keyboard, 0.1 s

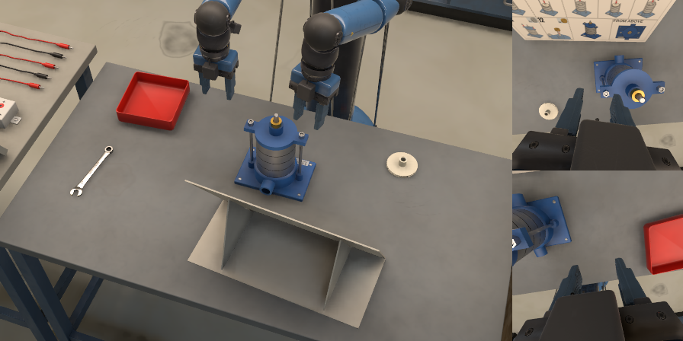R -111 1233 1203, 0 100 0, -95 0 32, 52. L 99 1156 1040, -8 99 -13, -83 0 56, 42. Base. Camera 1426, -1 79 61, 100 1 0

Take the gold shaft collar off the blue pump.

L> a18 f4 w12 k1 e1 j1
